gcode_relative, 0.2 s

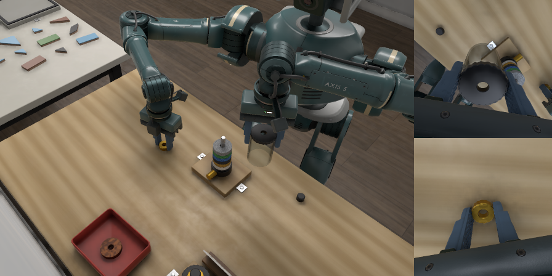R 409 -258 837, 0 1 -100, -4 100 1, 30. L 417 41 1039, 0 0 -100, 39 -92 0, 57. Base. Camera 943 215 1639, -57 -35 -74, -53 85 1

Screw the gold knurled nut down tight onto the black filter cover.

T1 G91 G1 X0.0 Y0.0 Z0.0 A0.0 B0.0 C0.0 S0.0
T2 G91 G1 X-5.8 Y-45.2 Z8.5 A0.0 B0.0 C0.0 S52.8
